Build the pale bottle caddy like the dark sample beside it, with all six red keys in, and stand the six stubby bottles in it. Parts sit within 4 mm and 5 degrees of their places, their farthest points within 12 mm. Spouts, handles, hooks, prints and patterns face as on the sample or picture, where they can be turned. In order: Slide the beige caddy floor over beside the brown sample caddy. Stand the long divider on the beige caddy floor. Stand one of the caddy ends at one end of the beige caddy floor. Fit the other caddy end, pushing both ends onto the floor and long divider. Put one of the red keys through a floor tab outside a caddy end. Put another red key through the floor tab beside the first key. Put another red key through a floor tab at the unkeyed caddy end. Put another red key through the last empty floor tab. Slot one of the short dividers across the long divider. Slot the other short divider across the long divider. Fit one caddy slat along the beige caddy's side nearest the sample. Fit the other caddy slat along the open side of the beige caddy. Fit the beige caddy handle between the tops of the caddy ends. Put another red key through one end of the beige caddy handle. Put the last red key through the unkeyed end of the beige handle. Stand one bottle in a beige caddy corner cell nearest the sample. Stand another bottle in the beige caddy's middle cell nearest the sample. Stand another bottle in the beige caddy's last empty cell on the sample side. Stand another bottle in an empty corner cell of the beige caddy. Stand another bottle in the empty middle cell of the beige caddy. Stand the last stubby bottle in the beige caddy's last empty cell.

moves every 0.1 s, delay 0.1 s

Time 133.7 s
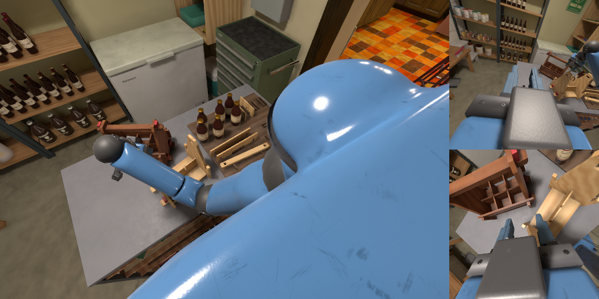C557 R422654349494586551599510494048e490645296 L384609206447513584584495554026e453654204

R552492508500489498500
R552494508500489498500
R553496507500489498500
R554498507499490499500
R553499507499490498500
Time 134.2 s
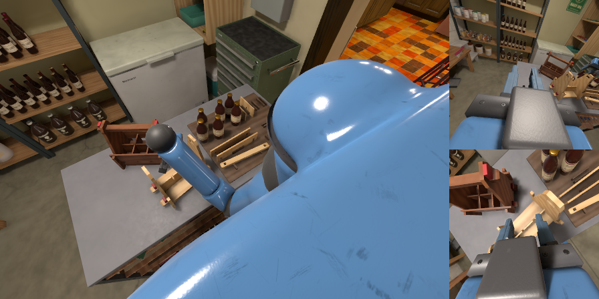C557 R451650354485586549598508517048e511652292 L384609206447513584584495554026e453654204

R552502508499490498500
R549509511499490497500
R545516514499489497500
R535524517499489497500
R524532520499491496500
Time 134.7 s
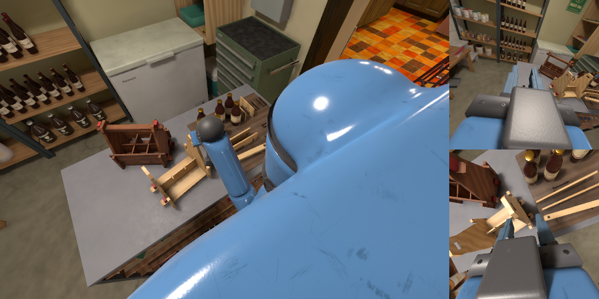C557 R478653360478587543593505536048e526653284 L384609206447513584584495554026e452654205

R512538521499492496500
R502539520499494496500
R497532516499496497500
R496522511500497498500
R497511505
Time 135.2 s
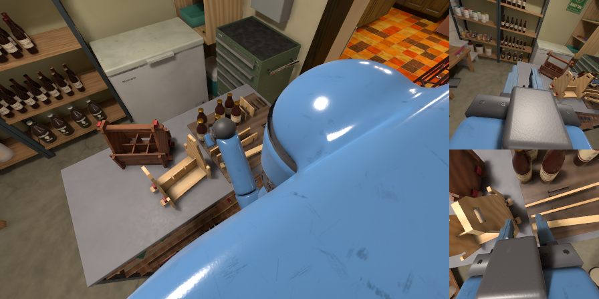C557 R485672370478590538587501549048e527654281 L384609206447513584584495554026e453654204

R499503501
hold
hold
hold
B500493493
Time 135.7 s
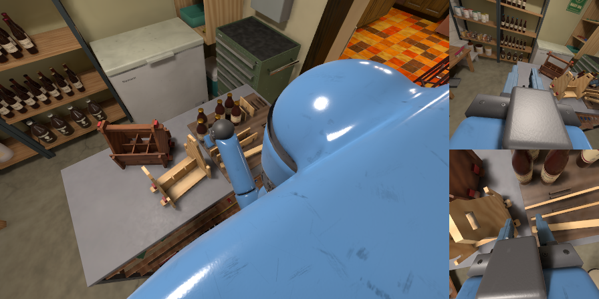C557 R484675371478590538587500550048e527654282 L384609206447513584584495554026e453654205

B499481481
B498469469
B498460462
B498455457
B497456458
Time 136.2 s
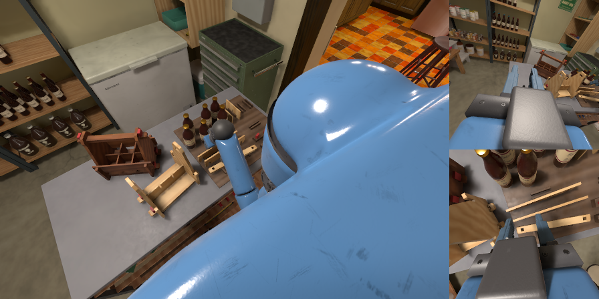C556 R485675372478590539587499550048e529654283 L385610206447513584584495554026e454654206

B497462463
B498473472
B499485483
hold
hold
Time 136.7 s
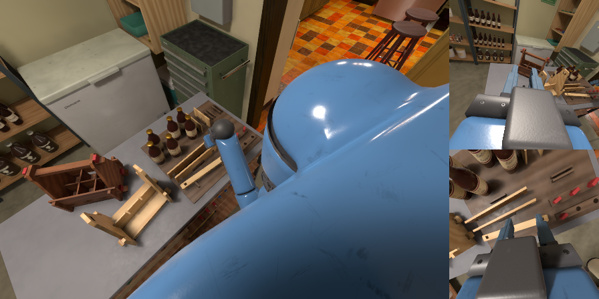C557 R483675371477590538587501550048e525653280 L384608206447513584584496554026e451653203

hold
hold
hold
hold
hold
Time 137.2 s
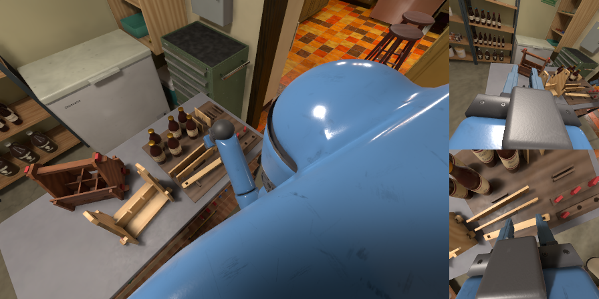C557 R484675371478590538587500550048e528654282 L384609206447513584584495554026e453654205

hold
hold
hold
R507509507500495500500
R516519515500490500500
